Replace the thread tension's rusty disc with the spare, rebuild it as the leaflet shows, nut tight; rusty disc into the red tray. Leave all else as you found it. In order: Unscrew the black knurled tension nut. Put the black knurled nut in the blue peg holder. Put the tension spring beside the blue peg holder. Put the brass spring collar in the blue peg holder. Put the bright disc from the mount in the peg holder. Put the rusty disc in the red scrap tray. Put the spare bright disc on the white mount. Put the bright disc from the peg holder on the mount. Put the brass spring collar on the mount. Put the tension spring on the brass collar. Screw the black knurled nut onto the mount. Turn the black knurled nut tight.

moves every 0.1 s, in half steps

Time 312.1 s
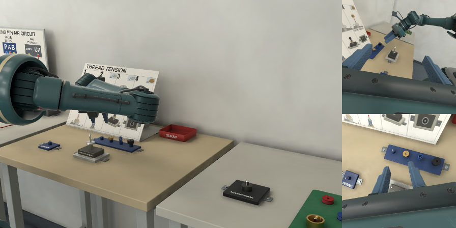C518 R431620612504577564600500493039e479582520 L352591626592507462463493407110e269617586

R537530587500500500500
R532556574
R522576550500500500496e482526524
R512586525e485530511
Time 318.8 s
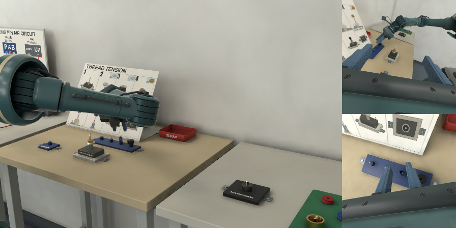C518 R449634622504577564600500493030e478585519 L352591626592507462463493407110e269617586

R502564502
R500542498
R500518498
hold
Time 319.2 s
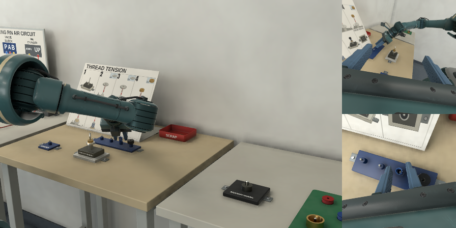C518 R449641622505576564600500493030e477589519 L352591626592507462463493407110e269617586

hold
R500500500500500500470
hold
hold
hold
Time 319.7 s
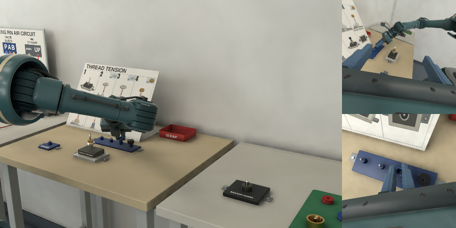C518 R449641622505576564600500493013e477589519 L352591626592507462463493407110e269617586

hold
hold
R500498500
R500486500
R500470500
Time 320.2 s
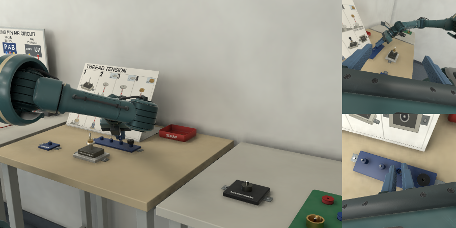C518 R449640622505576564600500493012e477588519 L352591626592507462463493407110e269617586

R498444498
R493422493e510464499
R478412478
R461422461
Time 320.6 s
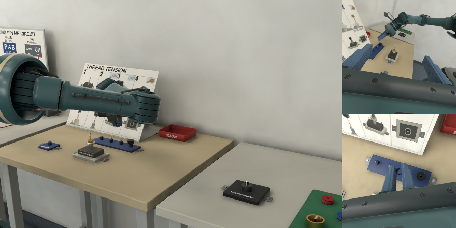C518 R446623619505576565600500493012e479582518 L352591626592507462463493407110e269617586

R445444442
R434472431
R428492424
R430502425
